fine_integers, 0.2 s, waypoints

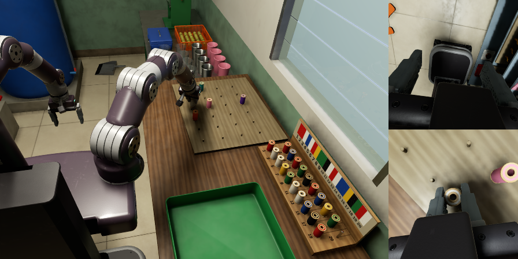R 585 -520 55, 42 -26 -87, -53 -85 0, 25. L 515 51 55, 0 0 -100, 0 -100 0, 94. Base. Camera -461 -263 862, 71 -18 -68, -21 -98 5
58549,-51954,5475,27931,-7982,7383,2516,51475,5122,5465,-31414,5,20,9400,0,0,0

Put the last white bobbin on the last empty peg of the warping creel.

58542,-51922,6665,27923,-7982,7391,2124,51462,5122,5471,-31411,5,-2,9400,4,-1,-1
